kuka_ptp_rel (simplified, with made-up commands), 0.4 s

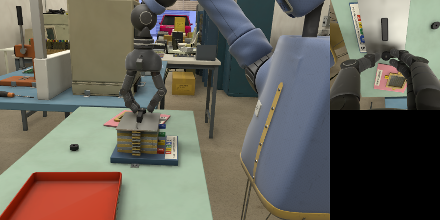R joints 146 26 -117 131 -57 37 -159, 517 -54 125, 0 0 -100, 99 -13 0, 25, tips 0 -24 176, 15 23 178, -15 24 178. Torso joints 462. Base. Camera 455 829 379, -1 -96 -29, -100 0 3

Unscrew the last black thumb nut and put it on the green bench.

PTP_REL {A1 -0.56, A2 0.39, A3 1.13, A4 -0.36, A5 -1.24, A6 0.32, A7 25.22}
GRIP(26.8)
SET_thumb({thumb_x 0.0, thumb_y -1.0, thumb_z -0.3})
SET_index({index_x 0.0, index_y 0.9, index_z 0.1})
